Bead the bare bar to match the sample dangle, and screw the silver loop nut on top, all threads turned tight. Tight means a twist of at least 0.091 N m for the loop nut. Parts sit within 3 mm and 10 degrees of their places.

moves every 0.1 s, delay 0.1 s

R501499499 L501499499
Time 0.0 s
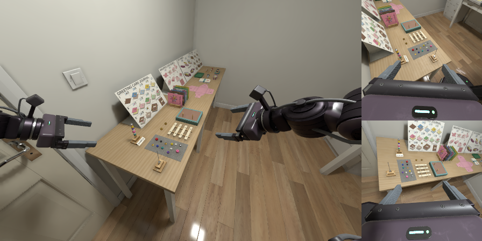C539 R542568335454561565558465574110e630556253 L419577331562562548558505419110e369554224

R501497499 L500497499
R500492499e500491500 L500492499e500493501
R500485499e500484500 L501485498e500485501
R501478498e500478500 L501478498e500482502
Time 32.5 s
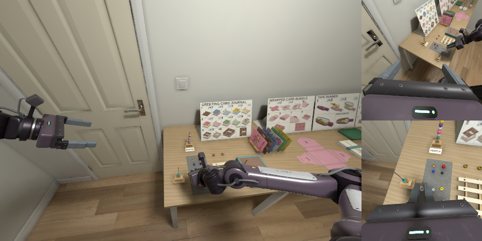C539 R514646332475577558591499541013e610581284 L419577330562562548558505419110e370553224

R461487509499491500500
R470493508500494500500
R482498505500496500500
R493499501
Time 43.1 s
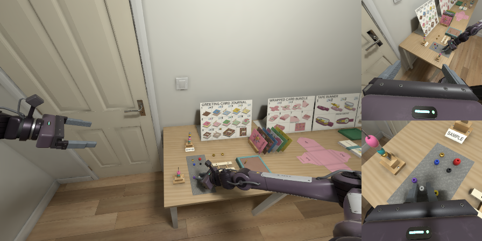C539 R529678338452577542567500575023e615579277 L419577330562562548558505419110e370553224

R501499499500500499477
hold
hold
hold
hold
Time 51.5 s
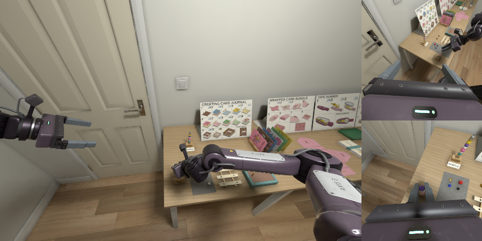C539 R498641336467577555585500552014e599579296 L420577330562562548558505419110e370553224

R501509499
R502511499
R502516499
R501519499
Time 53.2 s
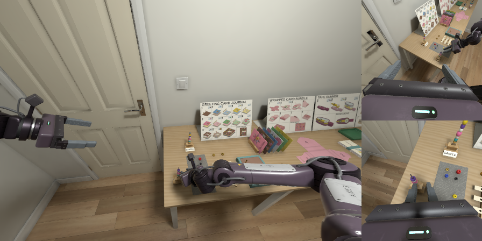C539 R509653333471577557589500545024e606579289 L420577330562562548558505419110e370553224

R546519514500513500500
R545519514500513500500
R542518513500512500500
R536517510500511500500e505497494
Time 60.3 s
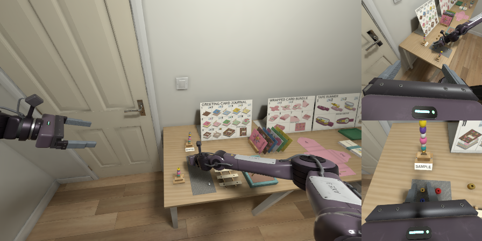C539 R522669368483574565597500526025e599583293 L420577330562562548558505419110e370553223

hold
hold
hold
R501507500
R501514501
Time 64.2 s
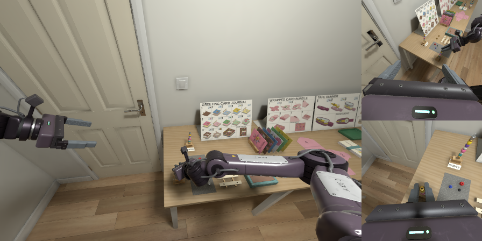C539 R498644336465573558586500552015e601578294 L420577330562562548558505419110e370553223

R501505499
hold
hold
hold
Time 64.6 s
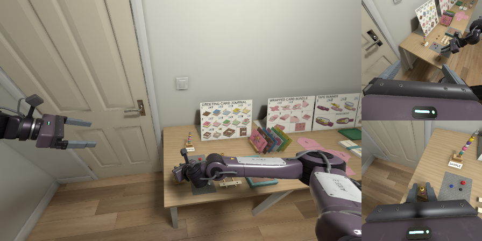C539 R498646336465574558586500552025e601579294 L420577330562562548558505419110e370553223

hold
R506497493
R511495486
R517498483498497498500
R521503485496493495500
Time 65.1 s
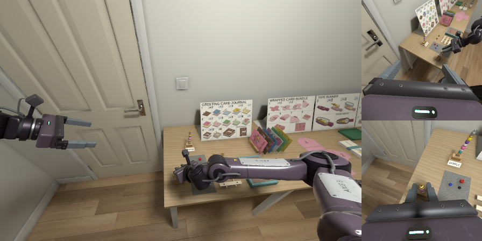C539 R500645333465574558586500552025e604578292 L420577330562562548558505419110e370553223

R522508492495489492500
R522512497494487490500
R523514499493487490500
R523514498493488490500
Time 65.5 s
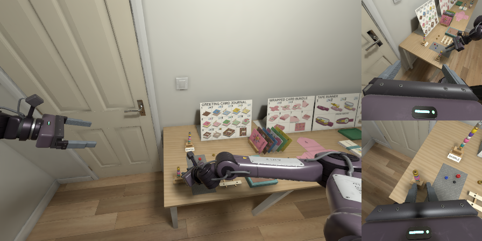C539 R509648330466581547576495564025e609574290 L419577330562562548558505419110e370553224

R523513497493488489500
R524513498493487489500
R524513498492487490500
R524512498493488490500e496492507
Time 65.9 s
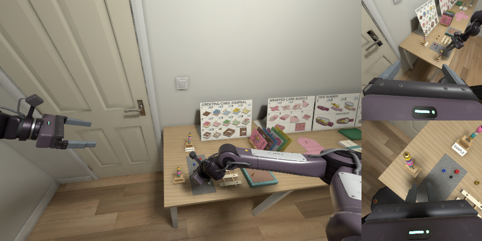C539 R519655329472591531561491579025e610571290 L419577330562562548558505419110e370553223

R524513497493487490500
R524513498493487490500
R524513498493487490500
R524512498493487490500
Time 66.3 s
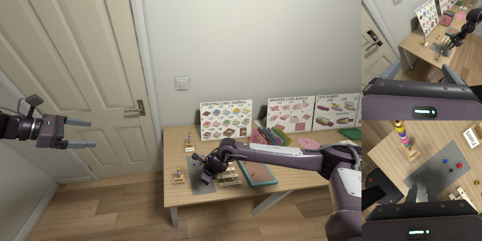C539 R530660328482597516543493590025e608568292 L419577330562562548558505419110e370553223

R523512498493488489500
R522513499494488490500
R517514499495491493500
R512515498497495495500
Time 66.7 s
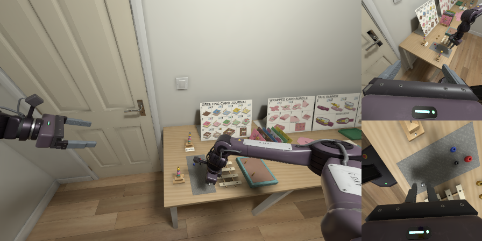C539 R540666328495600504524498597025e604568295 L420577330562562548558505419110e370553223

R506513499499497497500
R503511499
R501507499
R501503499
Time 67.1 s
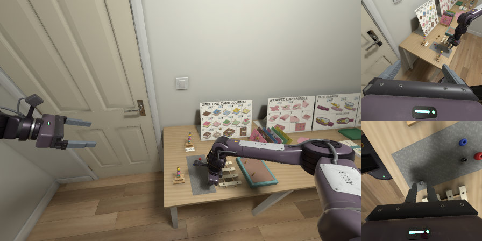C539 R543672328500600500518500598025e602570297 L420577330562562548558505419110e370553223

R501501500
hold
R501500499
hold
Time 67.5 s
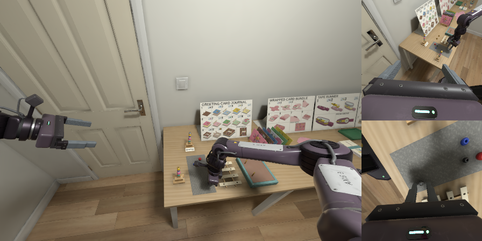C539 R543674328500600500518500598025e602571297 L420577330562562548558505419110e370553223

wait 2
R501506499
R501512498
R501512498
R502508499
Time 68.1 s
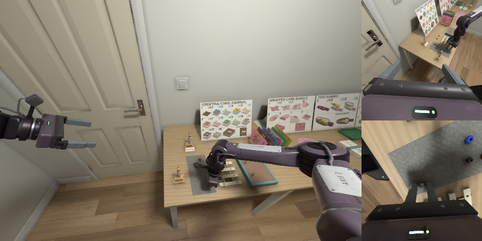C539 R543677327500600500519500598025e601572297 L420577330562562548558505419110e370553223

R501504499500500501500
hold
hold
R501500499500500500475
hold
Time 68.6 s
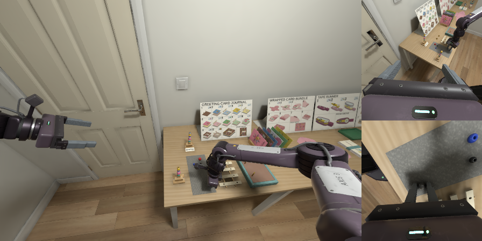C539 R543679327499600500519500598025e601573297 L420577330562562548558505419110e370553223

hold
hold
hold
hold
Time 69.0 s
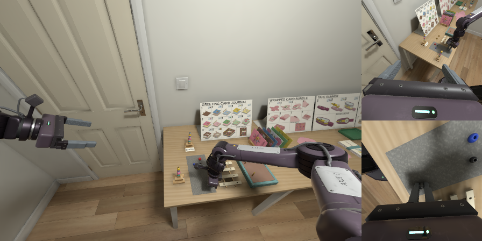C539 R543679327499600500519500598013e601573297 L420577330562562548558505419110e370553223

R501498499
R500492499
R498484500500499500500
R493477501500495500500
R487472502500490500500
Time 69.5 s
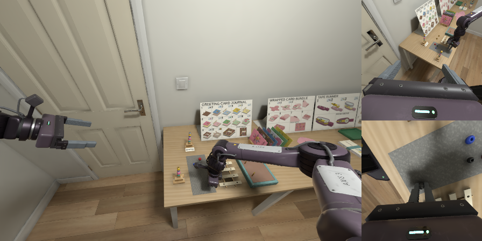C539 R543676327499600500518500598013e601571297 L420577330562562548558505419110e370553223

R482471502500486500500
R480471502500484500500
R479471502500483500500
R478472503500484500500e482481515
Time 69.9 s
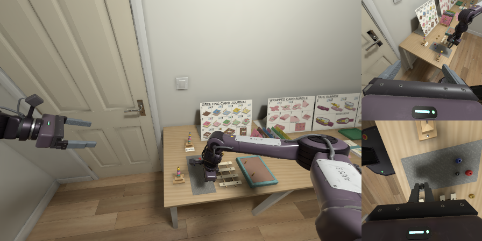C539 R535663329499600500498500600013e598567300 L420577330562562548558505419110e370553223

R478473502500484500500e478474517
R477475503500484500500e476473516
R477478503500484500500e474476515
R475481503500483500500e473476512
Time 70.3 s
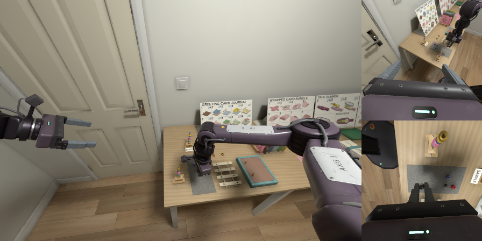C539 R525651330499600500473500596013e590557307 L420577330562562548558505419110e370553223

R472484503500484500500e467474512
R468486504500484500500e464479511
R466491505500484500500e464490509
R466495505500485501500
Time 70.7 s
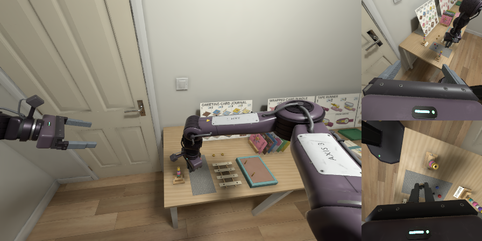C539 R512645332500600500450500586013e577547312 L420578330562562548558505419110e370553223

R472497504500488501500
R482499502500492500500
R492500500
hold
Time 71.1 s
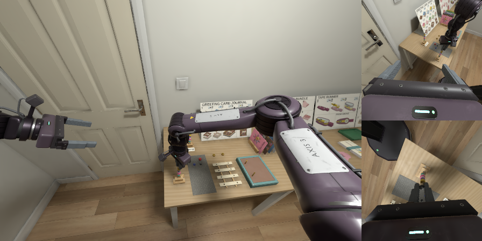C539 R500643334500600499435501576013e565545314 L420577330562562548558505419110e370553223

hold
hold
hold
hold
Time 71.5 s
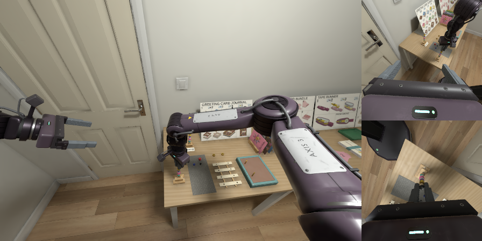C539 R499643335500600499434500575013e564545314 L420577330562562548558505419110e370553223

hold
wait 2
R502501499
R503503500501499500500
R502504500
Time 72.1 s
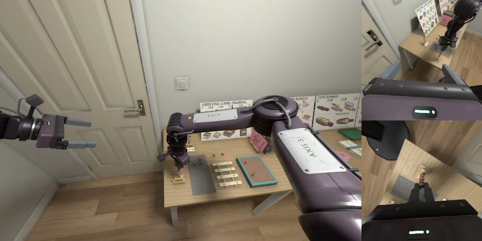C539 R499643335500600499434500575013e564545314 L420577330562562548558505419110e370553223

R501504499
R501502499
hold
hold
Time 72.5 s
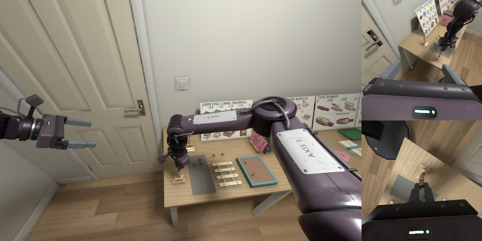C539 R499645335500600500434500575013e564546314 L420577330562562548558505419110e370553223

hold
hold
R502499499
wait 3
R502500499500508500500
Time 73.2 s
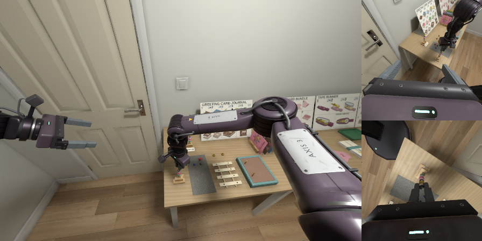C539 R499645335500600500434500575013e565546314 L420577330562562548558505419110e370553223

R502501499500518500500
R502501499500532500500
R501501499500545500500e497505500
R501501499500551500500e496503500
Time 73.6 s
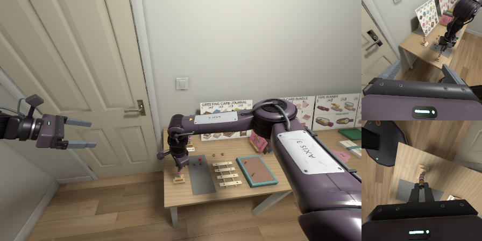C539 R500645335500600500457500590013e566549314 L420577330562562548558505419110e370553223

R501501499500552499500e496499500 Le500500503
R502501499500552499500
R502501498500552500500e497500500
R502501498501552500500
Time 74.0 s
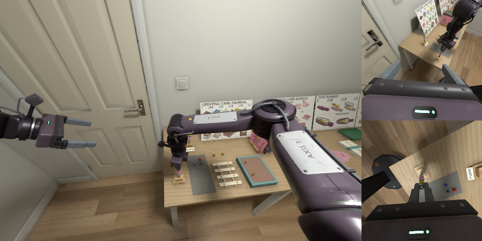C539 R499645335500600500534500594013e565549314 L420577330562562548558505419110e370553223

R502501499500552499500e497499501
R502501499500551500500e496500500
R502501499500552499500e497498501
R502501499500552499500e496501500 Le501505505
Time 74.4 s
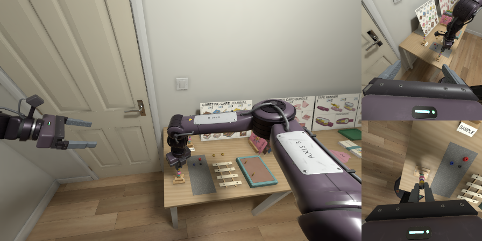C539 R499645335500600500591500541013e565549314 L420577330562562548558505419110e370553223

R502501499500552499500e497499501
R502501499500551499500e498502501
R502501499500551500500e497500500
R502501498500552500500e498502500
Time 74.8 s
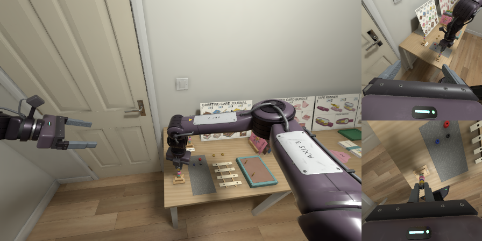C539 R499646335500600500593500464013e565549315 L420578330562562548558505419110e370553223

R502501499500552499500e497500501
R502501499499552499500e496502501 Le500501503
R501501499499552500500e496501500
R501501498500552500500e498504500
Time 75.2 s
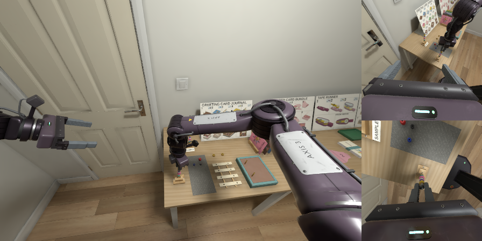C539 R500646335500600500539500408013e565549315 L420578330562562548558505419110e370553223

R501501498500551500500e498503500
R502501499500551500500e499501500 Le500499502
R502501499500552500500e497501500
R501501499500552500500e499501501
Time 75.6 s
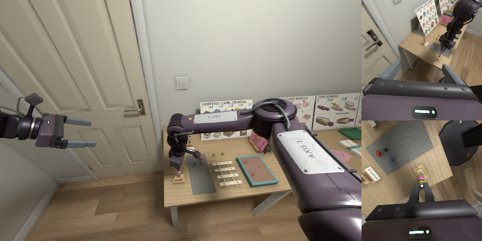C539 R499645335500600500461500408013e565548314 L420577330562562548558505419110e370553224

R501501499500552500500 Le500502503
R502501499500552500500
R502501499500548500500e501511501
R502501499500529500500
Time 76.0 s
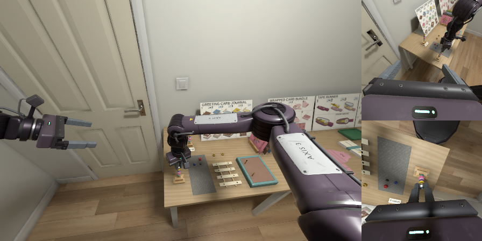C539 R499645335500600500407500464013e566551315 L420577330562562548558505419110e370553223

R502501499500510500500
hold
hold
R501501499500499500510
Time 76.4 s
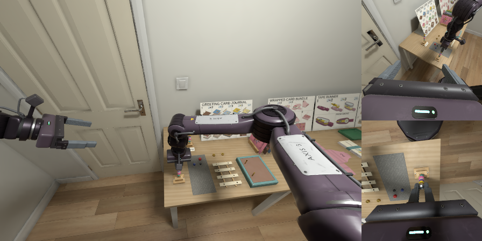C539 R499645335499600500400499490013e567552314 L420577330562562548558505419110e370553223

R501501499500499500508
hold
hold
R501499500500498500500
R501497499500492500500
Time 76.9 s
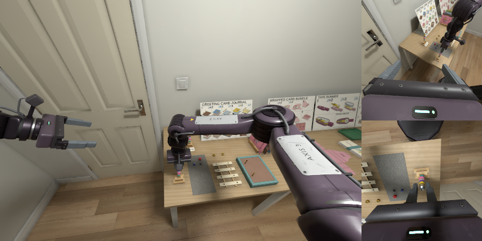C539 R499646335499600500401499489021e567553314 L420577330562562548558505419110e370553223

R501496499500483500500
R501497499500468500500
R501499499500455500500e495489501
R501500499500450500500
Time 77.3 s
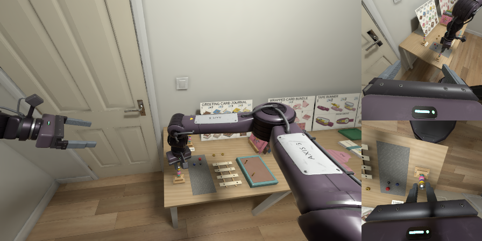C539 R499645335500600499411500454021e566551314 L420577330562562548558505419110e370553223

R501499499500449500500
R501499499500449500500e494487500
R501499499500449501500
R501499499500448501500e492487499
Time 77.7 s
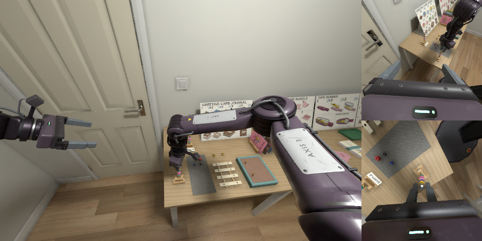C539 R499645335500600499470499405021e564546314 L420578330562562548558505419110e370553223

R501499498500448500500
R501499499501449500500e490485498
R501499500501449501500
R502499499500449500500
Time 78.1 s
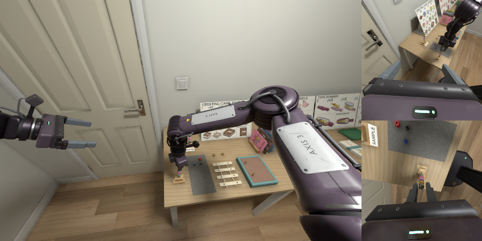C539 R499645335500600500547499412021e561539314 L420577330562562548558505419110e370553223

R502500499500449500500e488486497
R501500499500449500500e491491498
R501499499500449500500
R501499499500448501500e499499500
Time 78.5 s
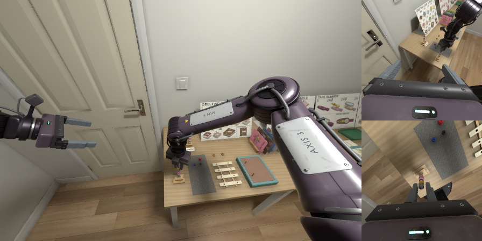C539 R500645335501600500596499472021e557533313 L420577330562562548558505419110e370553223

R501499499500448501500e501503501
R502500499500449500500e499503501
R502499499501449500500e498501500
R501499499501449501500e498500500
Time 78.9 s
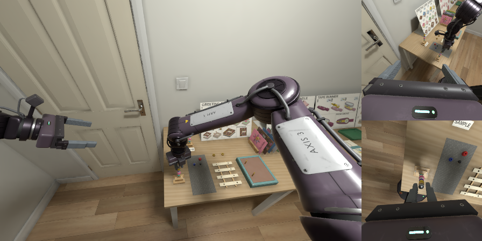C539 R500645335501600500587499549021e557533312 L420577330562562548558505419110e370553223

R501499499500449501500e499501500
R501499499500449500500e499504501
R501500499500449500500e498503501
R501500500500448500500e499503501
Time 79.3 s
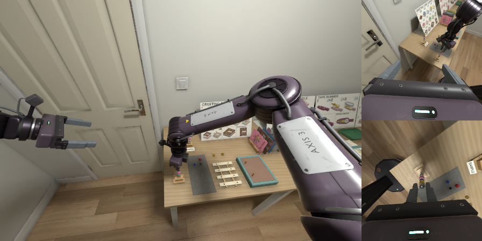C539 R499645335500600500527499596021e558533312 L420577330562562548558505419110e370553223

R501499499500448500500
R501499499500449500500e498500500
R501499499500449501500e500503501
R501500499500449501500e498500500
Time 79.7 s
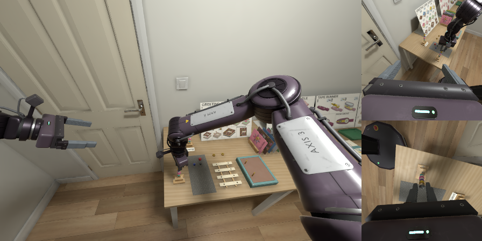C539 R499645335500600500450500586021e558532312 L420577330562562548558505419110e370553223

R502500499500452500500
R501499499500470500500
hold
R501499499
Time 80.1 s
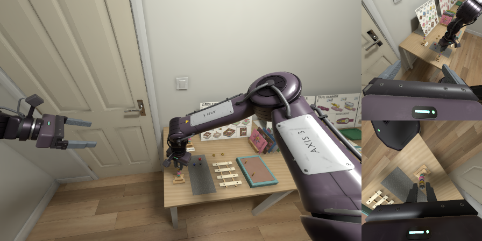C539 R499645335500600500411500547021e556530312 L420577330562562548558505419110e370553223

R502500499500500500479
hold
hold
hold
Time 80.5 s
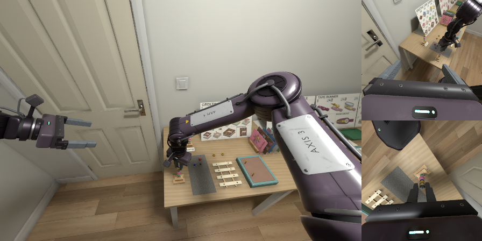C539 R500645335500600500411500546013e556530312 L420577330562562548558505419110e370553223

hold
hold
R501499499500502500500
R501499499500508500500
R501500499501517500500
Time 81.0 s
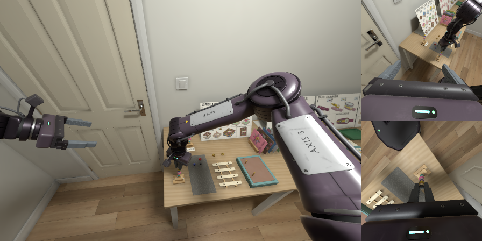C539 R500645335500600500413500549013e556530312 L420577330562562548558505419110e370553223

R501500499501532500500
R501499499500545500500
R502499499500550501500
R502500499500551501500
